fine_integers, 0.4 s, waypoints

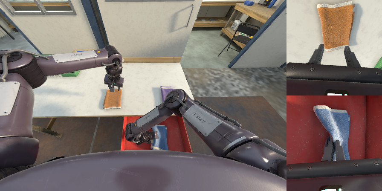R 302 -86 750, 24 -49 -84, 0 -86 50, 6. L 564 203 986, 19 25 -95, 4 97 26, 50. Base. Head 0 54. Camera 129 1 1508, 58 0 -82, 0 -100 0
30192,-8574,75026,25988,919,3185,602,56387,20322,98637,1007,29358,3800,5043,0,0,0,-9,9485

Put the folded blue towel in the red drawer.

30143,-7211,74243,25976,936,3198,472,56387,20314,98631,1008,29359,3807,5043,2,-3,-1,-5,9486
